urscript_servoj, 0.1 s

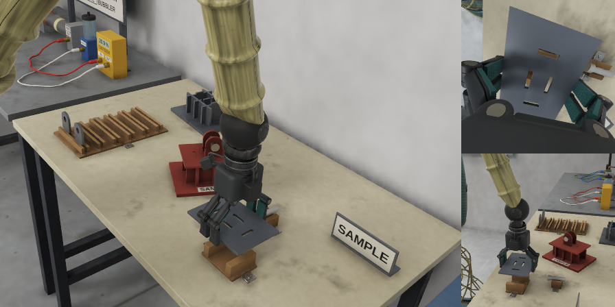R joints 163 32 -38 130 -40 -20 -75, 412 -571 90, 0 0 -100, 92 -39 0, 109. Torso joints 666. Base. Camera -286 -851 708, 79 34 -51, 44 -90 8
servoj([2.8363, 0.5628, -0.6560, 2.2688, -0.6967, -0.3516, -1.3161])
rq_move(6)
set_torso([0.666])
set_base([0.000, 0.000, 0.0000])

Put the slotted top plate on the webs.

servoj([2.9021, 0.5174, -0.5971, 2.2618, -0.6413, -0.4581, -1.2996])
rq_move(28)
set_base([0.000, 0.000, -0.0002])
